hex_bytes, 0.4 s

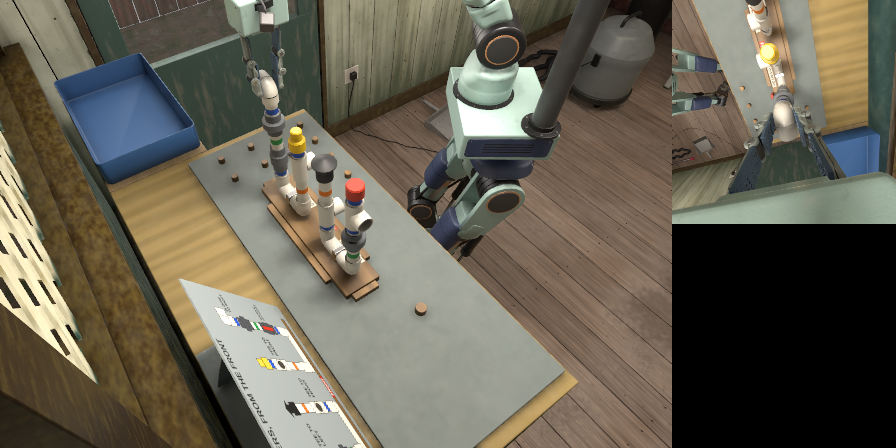R -146 573 808, -1 100 0, -83 -1 -56, 34. Base. Camera 926, -1 79 61, 100 1 0

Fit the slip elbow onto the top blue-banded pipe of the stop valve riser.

8017F78B07FF811801FFF800800800
